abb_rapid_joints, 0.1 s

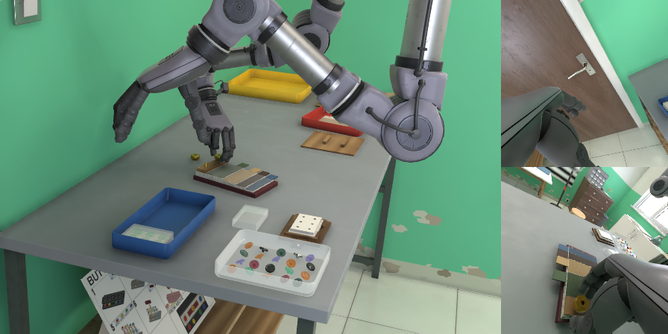R joints 14 20 60 46 -101 -135, 347 -378 50, 1 0 -100, -56 83 -1, 35, tips 15 22 124, 23 72 125, 5 72 125, -11 40 66, -27 37 59. L joints -4 7 133 5 -91 5, 415 289 318, 0 0 -100, -100 0 0, 96, tips 15 12 123, 26 -105 124, 5 -106 125, -16 -106 122, -40 -102 103. Torso joints 742. Base. Camera 308 1234 626, -3 -94 -35, -100 0 6
T_ROB_R: MoveAbsJ [13.8,19.9,59.9,46.1,-101.2,-135.4], vmax, fine, tool0;
T_ROB_R: g_MoveTo 35.2;
T_ROB_R: Set_thumb [15.1,21.6,124.5];
T_ROB_R: Set_index [22.7,72.1,125.3];
T_ROB_R: Set_middle [5.0,71.5,125.1];
T_ROB_R: Set_ring [-11.3,40.1,66.1];
T_ROB_R: Set_little [-27.0,37.3,59.3];
T_ROB_L: MoveAbsJ [-4.0,6.8,132.6,5.0,-91.4,4.6], vmax, fine, tool0;
T_ROB_L: g_MoveTo 96.0;
T_ROB_L: Set_thumb [15.0,12.0,123.1];
T_ROB_L: Set_index [25.9,-105.4,124.4];
T_ROB_L: Set_middle [5.0,-106.2,125.3];
T_ROB_L: Set_ring [-16.1,-106.3,121.7];
T_ROB_L: Set_little [-39.7,-102.0,103.2];
Set_torso [742.2];
Set_base [0.0,0.0,0.0];

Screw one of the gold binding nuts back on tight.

T_ROB_R: MoveAbsJ [18.9,13.4,53.0,25.2,-107.8,-160.5], vmax, fine, tool0;
T_ROB_R: g_MoveTo 35.5;
T_ROB_R: Set_thumb [15.1,21.4,124.4];
T_ROB_R: Set_index [23.3,73.0,125.2];
T_ROB_R: Set_ring [-11.5,40.0,66.2];
T_ROB_R: Set_little [-27.3,37.3,59.4];
T_ROB_L: MoveAbsJ [-4.0,6.9,132.7,5.2,-91.4,4.7], vmax, fine, tool0;
Set_base [-0.2,-0.2,0.0];
